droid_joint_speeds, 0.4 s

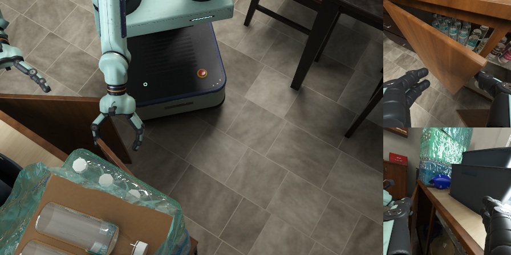R joints 60 15 -9 136 69 95 -117, 462 -506 865, 98 20 -7, 21 -97 14, 152, tips 0 -92 177, 15 90 178, -15 90 178. L joints -77 73 -42 99 127 0 10, 607 -238 685, 66 -17 -73, -23 -97 2, 103, tips 0 73 175, 15 -52 178, -15 -52 178. Torso joints 306. Camera 1152 -74 2012, -38 6 -92, 20 98 -2

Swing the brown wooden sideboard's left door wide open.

[0.01, 0.01, 0.00, -0.01, 0.00, 0.01, -0.01, 0.00, 0.000, 0.000, 0.000, 0.000, 0.000, 0.000, 0.000, 0.000, 0.000, -0.33, 0.15, -0.63, 0.80, 0.06, 1.22, -0.67, 0.42, 0.000, 0.000, 0.000, 0.000, 0.000, 0.000, 0.000, 0.000, 0.000, 0.004]
